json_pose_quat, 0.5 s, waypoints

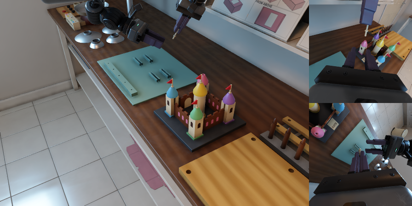R 310 174 311, -41 20 -89, -88 15 44, 4. L 245 204 249, 83 -39 -40, -43 -90 -1, 30. Base. Camera 67 -816 748, 11 78 -61, 98 -17 -4
{"right": {"position": [0.310, 0.174, 0.311], "rotation": [0.099, 0.617, -0.751, -0.215], "gripper": 0.004}, "left": {"position": [0.245, 0.204, 0.249], "rotation": [0.118, 0.816, -0.186, 0.534], "gripper": 0.030}, "base": [0.000, 0.000, 0.000]}

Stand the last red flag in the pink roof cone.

{"right": {"position": [0.344, 0.136, 0.283], "rotation": [0.005, 0.881, -0.451, -0.145], "gripper": 0.000}}
